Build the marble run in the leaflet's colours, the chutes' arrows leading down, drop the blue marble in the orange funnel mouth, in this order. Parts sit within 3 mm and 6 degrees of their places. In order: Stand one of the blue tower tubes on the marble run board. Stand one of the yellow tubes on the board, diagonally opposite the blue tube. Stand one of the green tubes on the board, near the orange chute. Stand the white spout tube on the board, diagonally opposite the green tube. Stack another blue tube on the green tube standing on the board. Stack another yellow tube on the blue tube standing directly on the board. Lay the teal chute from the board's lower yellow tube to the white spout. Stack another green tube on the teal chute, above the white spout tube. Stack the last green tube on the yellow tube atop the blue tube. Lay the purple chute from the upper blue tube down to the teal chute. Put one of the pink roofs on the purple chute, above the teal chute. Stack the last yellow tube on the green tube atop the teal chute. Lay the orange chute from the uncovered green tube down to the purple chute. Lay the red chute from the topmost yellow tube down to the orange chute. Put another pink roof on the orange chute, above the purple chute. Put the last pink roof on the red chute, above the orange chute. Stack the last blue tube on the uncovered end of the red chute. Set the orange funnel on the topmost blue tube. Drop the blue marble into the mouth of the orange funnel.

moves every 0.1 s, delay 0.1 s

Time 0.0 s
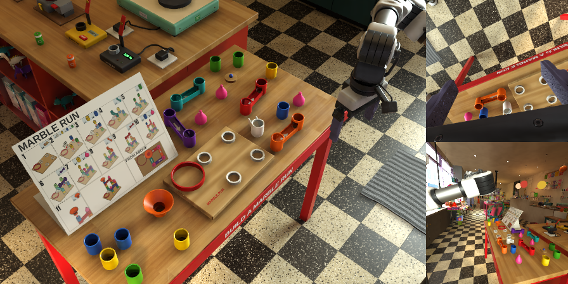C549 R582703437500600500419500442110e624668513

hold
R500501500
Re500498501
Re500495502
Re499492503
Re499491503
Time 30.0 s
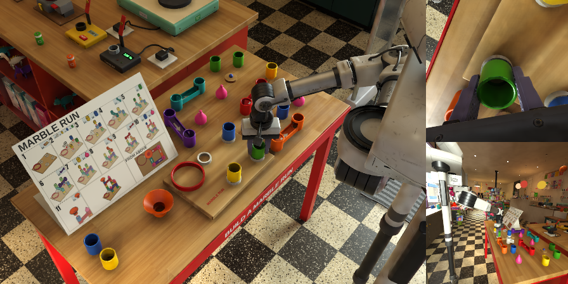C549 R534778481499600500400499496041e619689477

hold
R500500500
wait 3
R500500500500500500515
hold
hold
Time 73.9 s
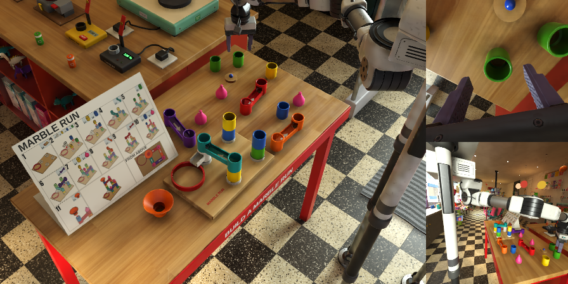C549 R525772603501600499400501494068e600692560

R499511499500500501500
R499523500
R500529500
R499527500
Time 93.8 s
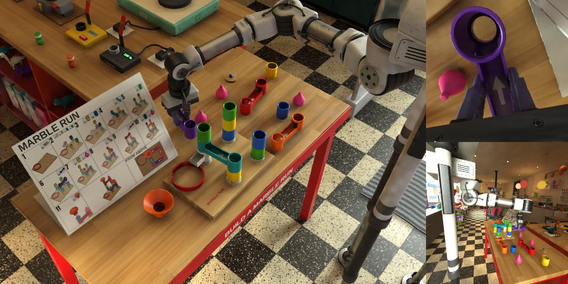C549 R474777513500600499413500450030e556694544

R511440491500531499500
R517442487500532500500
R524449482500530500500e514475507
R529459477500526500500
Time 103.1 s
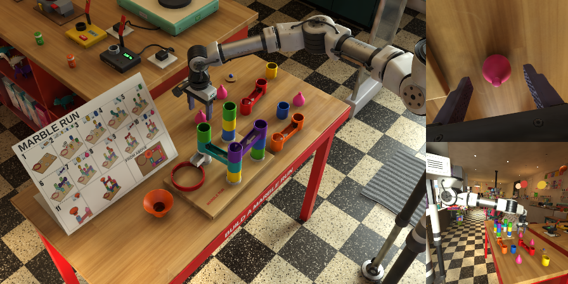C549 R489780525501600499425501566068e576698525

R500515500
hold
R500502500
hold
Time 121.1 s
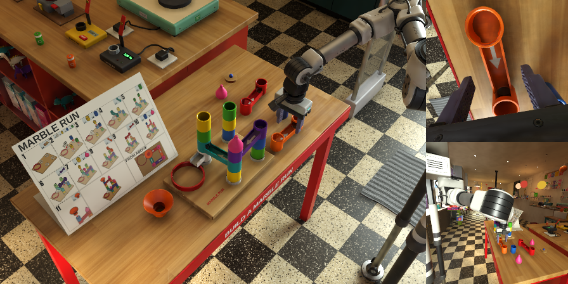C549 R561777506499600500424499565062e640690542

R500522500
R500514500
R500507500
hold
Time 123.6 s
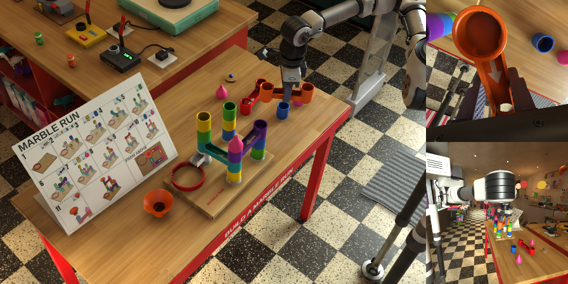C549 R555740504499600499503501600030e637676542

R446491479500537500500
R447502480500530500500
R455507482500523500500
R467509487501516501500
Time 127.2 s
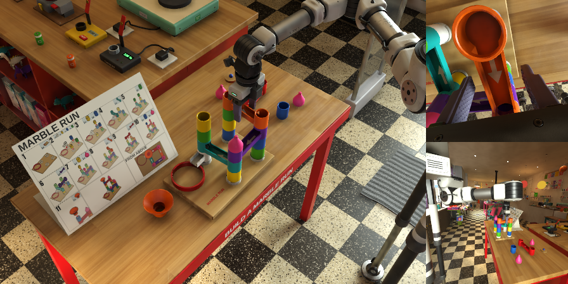C549 R524745492500600499566501575062e600676537

R501468505500498500500
R504461518500491500500
R507465535500481500500
R511482552500471500500
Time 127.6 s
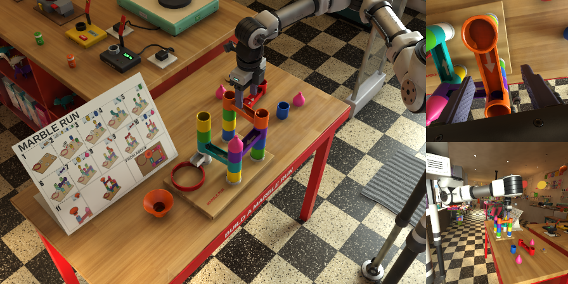C549 R525732497500600500559501581062e603670538

R513499561500464500500
R514510562500460499500
R513514558500458500500
R512519553500458500500
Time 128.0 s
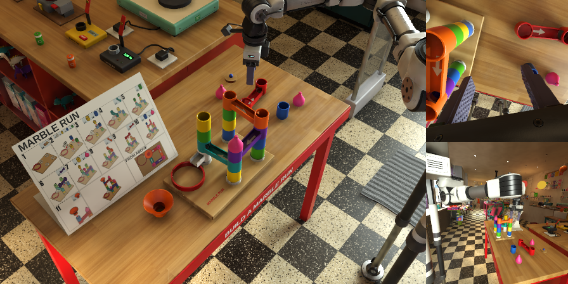C549 R530732521500600499511501599062e616672541

R511525550501458500500
R510533546501458500500
R509541540500458500500
R507549532500460500500
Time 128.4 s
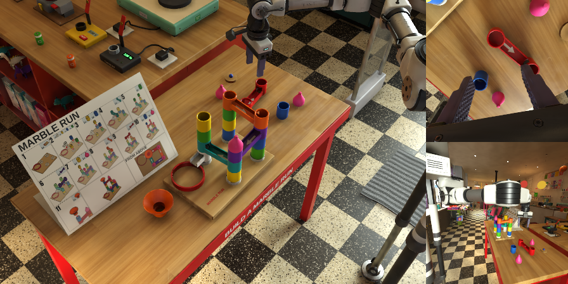C549 R534742539500600499459501591062e623680542

R505552523501465500500
R503548514501473500500
R501540507500481500500
R500530502500488500500
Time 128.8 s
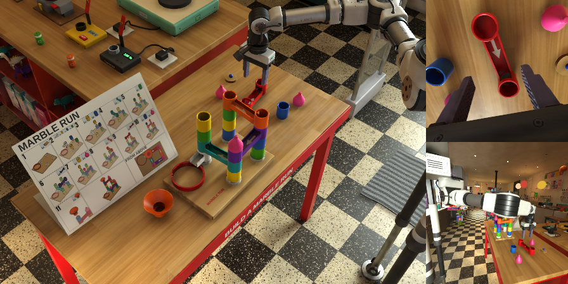C549 R536764549500600499419501558062e624690542

R500519501500494501500
R500509500
hold
R500500500501500500500
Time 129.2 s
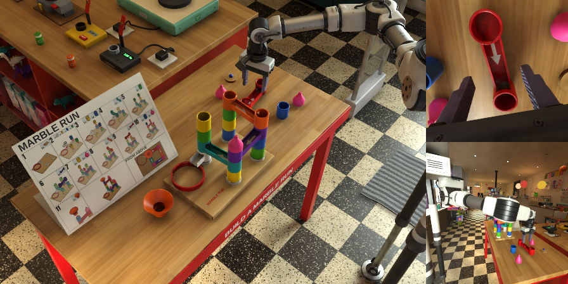C549 R536771550499600499414500551062e624695542

hold
hold
R500512500
R500524500
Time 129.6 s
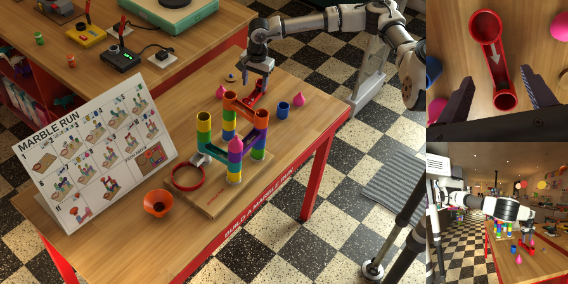C549 R536771550499600500414500551062e624694542

R500532500
R500530500
R501523500e499516497
R500514500500500500500
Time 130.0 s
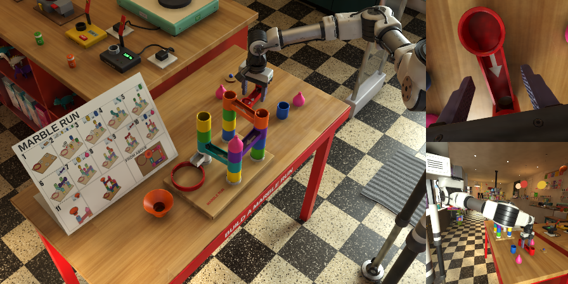C549 R536784549500600499414500551062e622700541

R500507500
hold
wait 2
R500499500500500500460
R500500500500500500460
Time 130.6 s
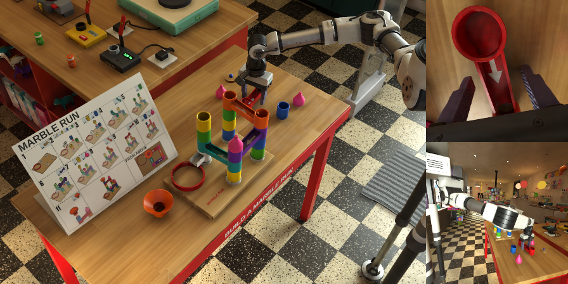C549 R536786549500600499414500551062e622703540

R500500500500500500460
R500500500500500500460
R500500500500500500460
hold
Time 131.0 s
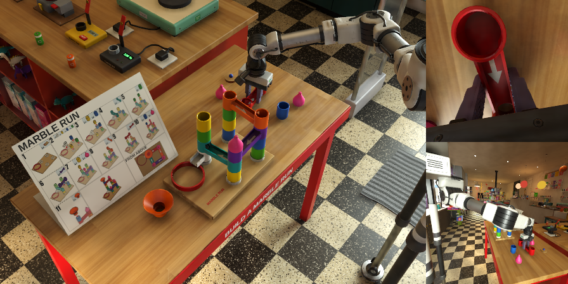C549 R536786549500600499414500551030e622703540

R500492500
R500478500
R500461500500501500500
R500447500500502500500
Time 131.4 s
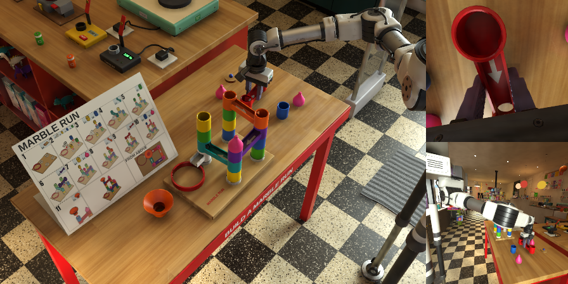C549 R536780549500600499414500551030e622701541

R499438498500502500500
R497434495500503500500
R493434488499504500500
R488437480499504500500
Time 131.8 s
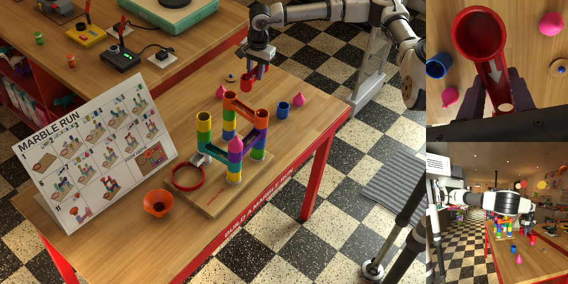C549 R535755548499600500416499555030e624688542

R483443470500503499500
R478451461500503499500
R474460454500504500500e472483495
R471469448499504500500e467487493
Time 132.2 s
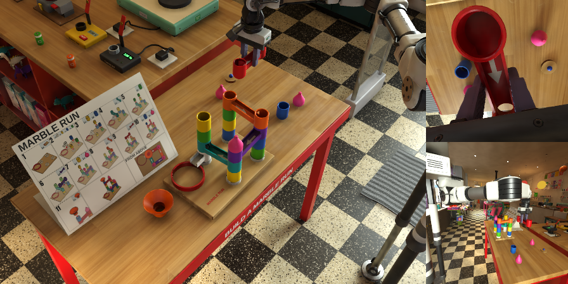C549 R528732535500600500419500559030e619675541

R469478445499504500500
R467483443500504500500
R467488443500503500500
R469492446500503500500
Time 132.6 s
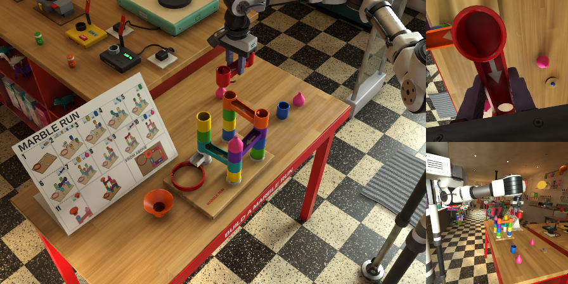C549 R517724516500600500422500563030e603670537

R473498452
R478505460500502501500
R484511472
R490515484
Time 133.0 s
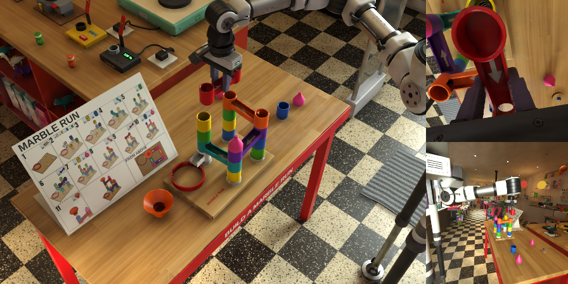C549 R505723495501600500425500566030e587668531

R496512492
R499506497
hold
hold
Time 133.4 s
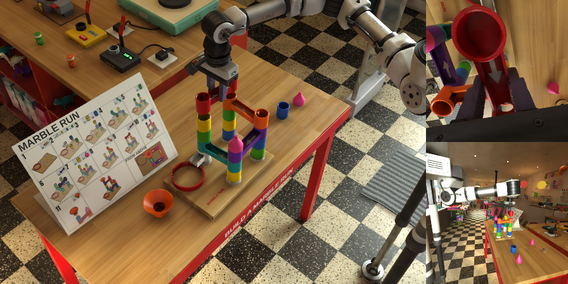C549 R503727491500600500425500566030e584670529

R500505500
R500510500
R500512500
R500509500
R500507500
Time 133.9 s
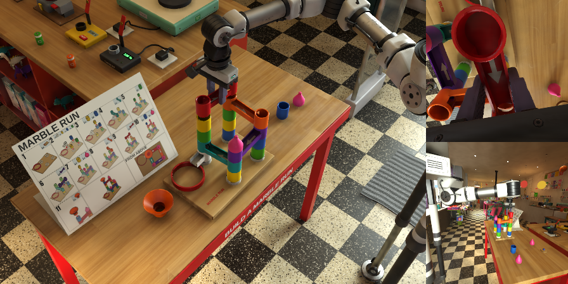C549 R503731491500600500425500566030e583672529

R500505500
R500505500
R500505500
R500505500
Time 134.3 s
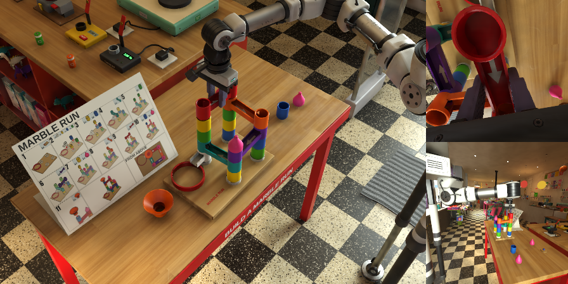C549 R503733491500600500425500566030e583673530

R500503500
R500502500
hold
hold
hold
R500500500
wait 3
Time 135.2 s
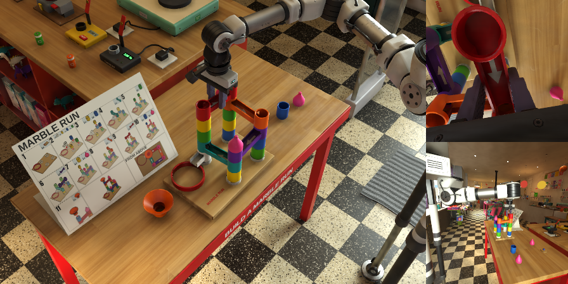C549 R503734490500600500425500566030e583674530

R500500500500500500538
hold
hold
hold
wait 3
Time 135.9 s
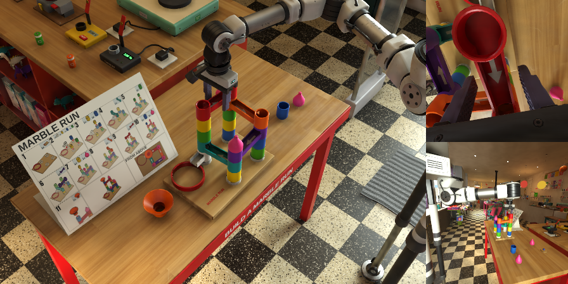C549 R503734490500600500425500566062e583674530

hold
R500495500
R500482500
R500468506
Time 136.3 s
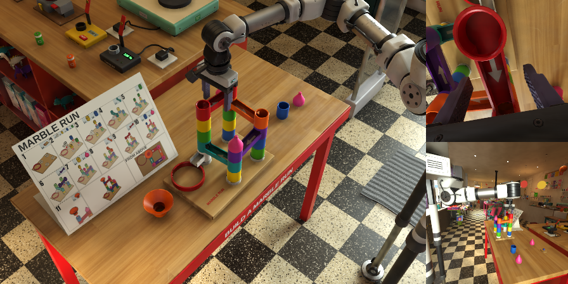C549 R503733490500600500425500566068e583673530

R501460518
R503463535
R504478553
R505494565
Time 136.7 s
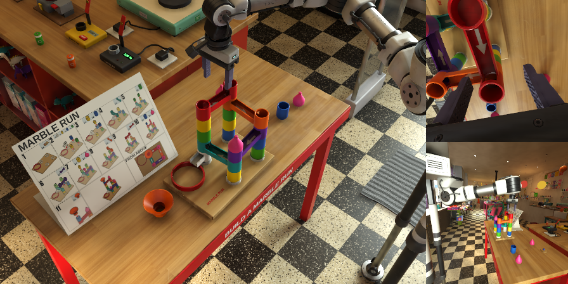C549 R503719498500600500425500566068e587667530

R506504569
R505510569
R505515567
R505523564
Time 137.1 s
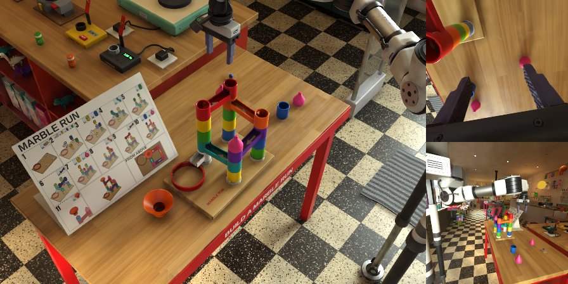C549 R505720529500600499425501566068e594668534

R505533560
R504544552
R502554540
R501561528
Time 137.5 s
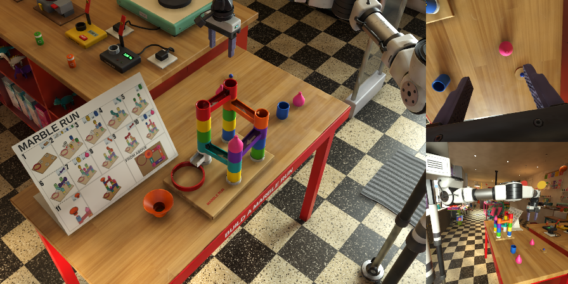C549 R507736552500600499425501566068e595676536

R501563517
R500559508
R500551502
R500541500
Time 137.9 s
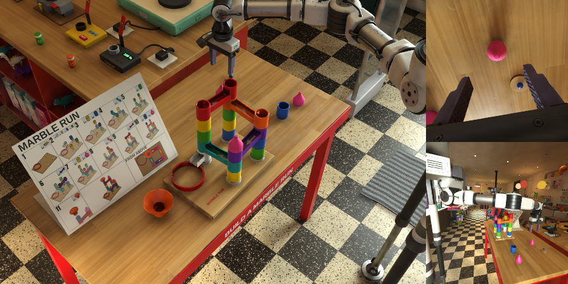C549 R508760558501600499425501566068e594689536

R499530499
R499520499
R500509500
hold
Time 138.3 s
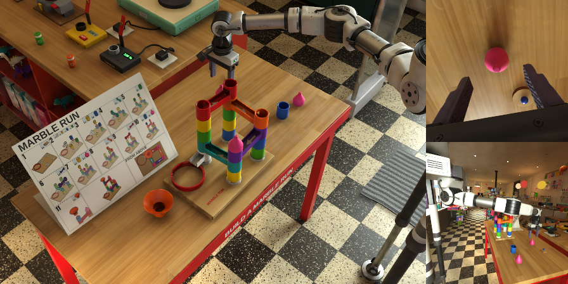C549 R508771558500600499425501566068e592695534

R500500500
hold
R500505499
R500516499
R500527500
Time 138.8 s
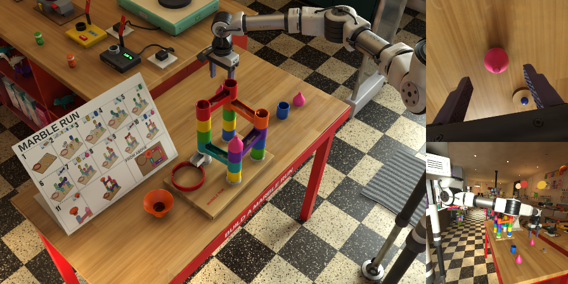C549 R508772558500600499425501566068e592696534

R500532500
R500530500
R500521499
R500512500
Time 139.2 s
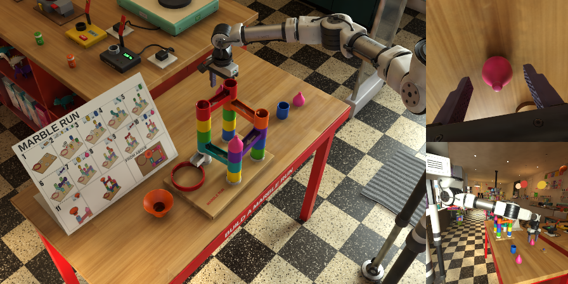C549 R508784558500600499425501566068e590702533

R500505501
hold
hold
hold
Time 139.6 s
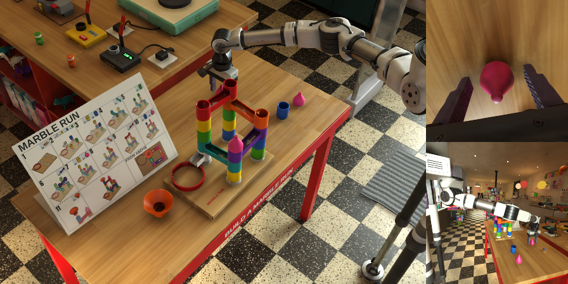C549 R508788558500600499425501566068e590704532

R500500500500500500460
R500500500500500500460
R500500500500500500460
R500500500500500500460
R500500500500500500460
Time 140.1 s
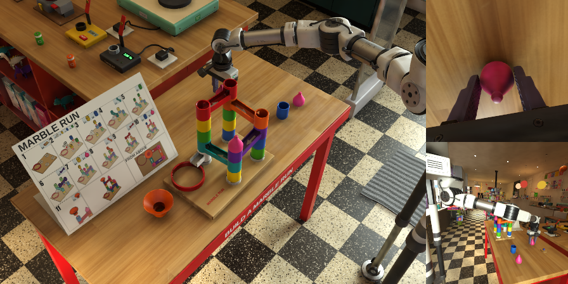C549 R508788558500600499425501566041e590704532

R500500500500500500490
R501495499500500500490
R503482496500500500490
R507468491
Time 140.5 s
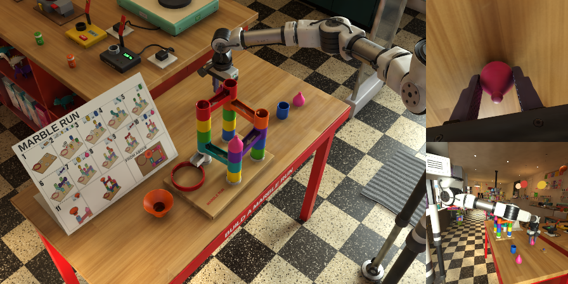C549 R508786557500600499425501566040e590704532

R513457481
R519453472
R524451465e533477513
R526452461e532477511
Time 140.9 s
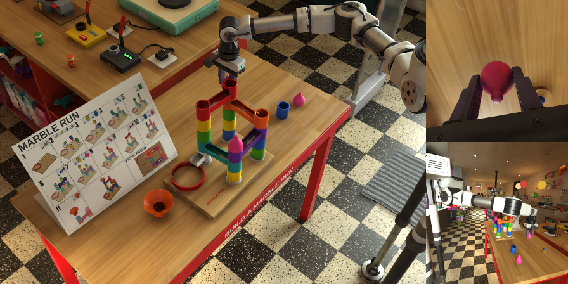C549 R514768549499600500425500566040e600694538

R527453459
R528455458
R528453458
R528456457
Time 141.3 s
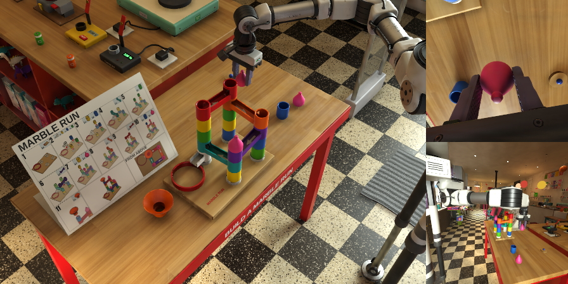C549 R523751535499600500425499566040e613684541

R526458455
R523460451
R519463447499500499500e504482499
R513469444
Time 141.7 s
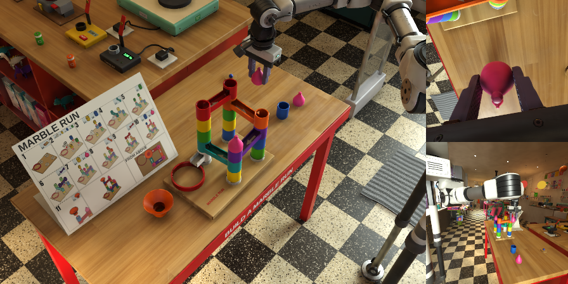C549 R535731514499600501425499566040e621673541

R504480443
R497492446
R493499453
R493504463
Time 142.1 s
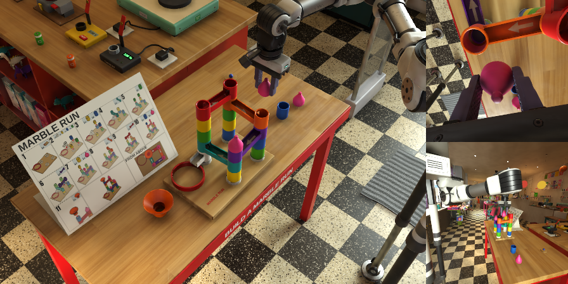C549 R537724492500600500425499566040e615667540

R495508475
R497509486
R499506494
hold
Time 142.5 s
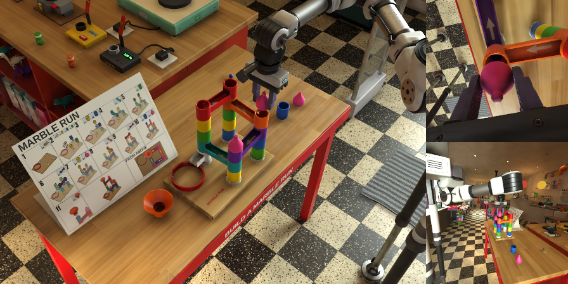C549 R535727482500600500425500566040e606667538

hold
R500505500
R500510500
R500512500
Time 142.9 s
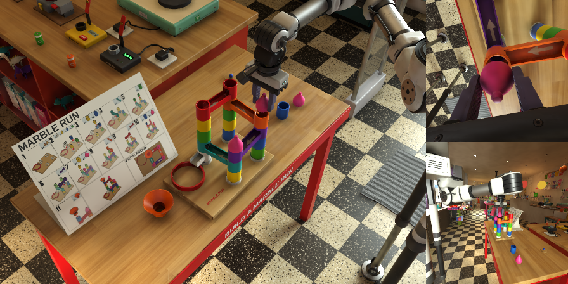C549 R535728482499600500425500566040e606668538

R500509500
R500507500
R500506500
R500505500
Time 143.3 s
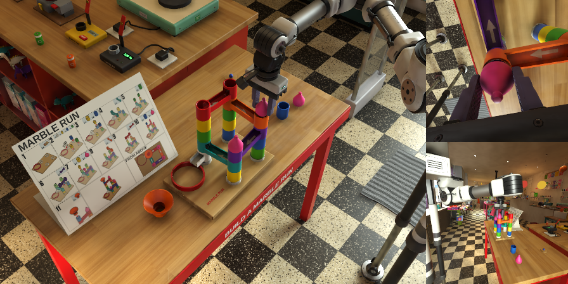C549 R535732482500600500425500566040e605670538

R500505500
R500504500
R500504500
hold
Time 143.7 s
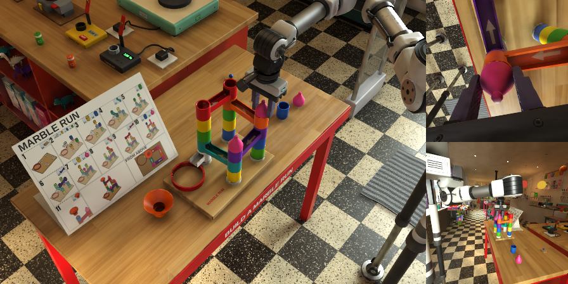C549 R535734482499600500425500566040e605671538

hold
R500501500500500500528
hold
hold
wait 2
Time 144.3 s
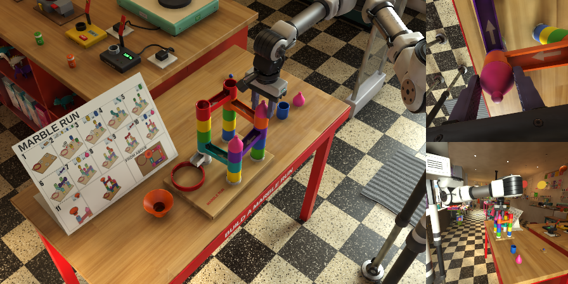C549 R535734482499600500425500566050e605671538

hold
R500497501
R500485501
R501473503
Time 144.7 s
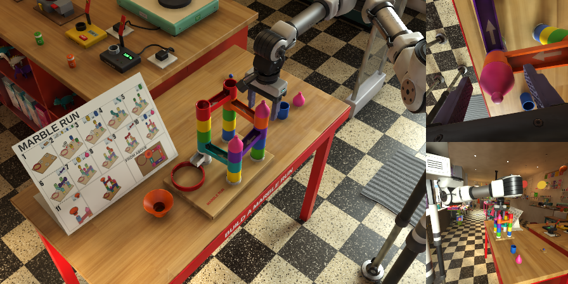C549 R535734482499600500425500566068e605671538

R509475513
R518488527
R526509541
R530525549
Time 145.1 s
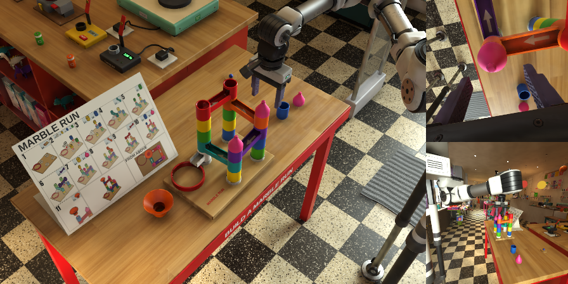C549 R537726486499600500425499566068e613667539

R532534551
R532536551
R532536551
R532536551e547521495
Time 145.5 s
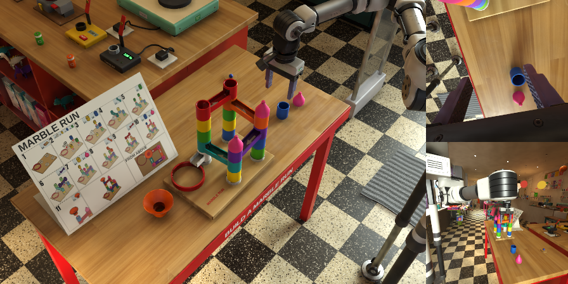C549 R551738508499600499425500566068e635675542

R532536551e543521493
R531536550e538520492
R530535548
R528534544
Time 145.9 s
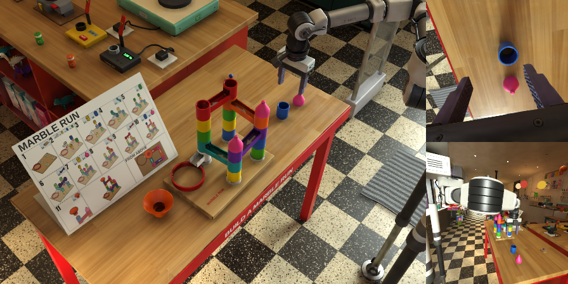C549 R564753529499600499425500566068e653684539

R524530537
R519526530
R513521521
R508516513
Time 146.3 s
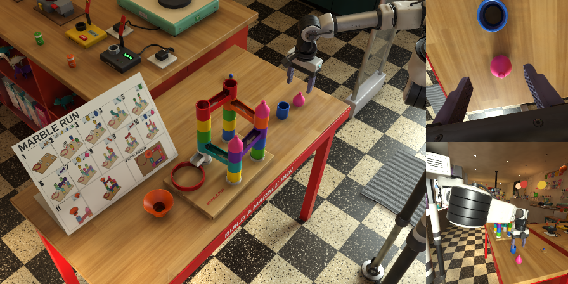C549 R574766545499600499425500566068e662689536

R503509506
R501503502
hold
hold
